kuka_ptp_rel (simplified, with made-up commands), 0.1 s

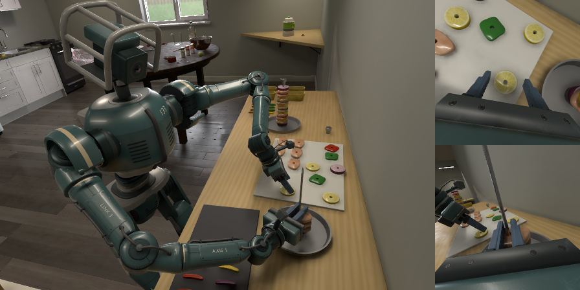R joints 58 8 -80 57 -9 33 -114, 546 165 96, 16 99 0, 99 -16 0, 14. L joints 98 61 -122 124 -132 75 108, 439 314 49, 42 29 -86, 57 -82 0, 70. Torso joints 378. Base. Camera 764 -464 704, -56 67 -50, 80 60 -9

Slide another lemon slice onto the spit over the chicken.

R: PTP_REL {A1 -0.01, A2 0.03, A3 0.00, A4 0.08, A5 -0.01, A6 -0.05, A7 -0.01}
L: PTP_REL {A1 -0.90, A2 -0.19, A3 -0.17, A4 -0.58, A5 -0.62, A6 -0.80, A7 0.24}
L: GRIP(66.7)
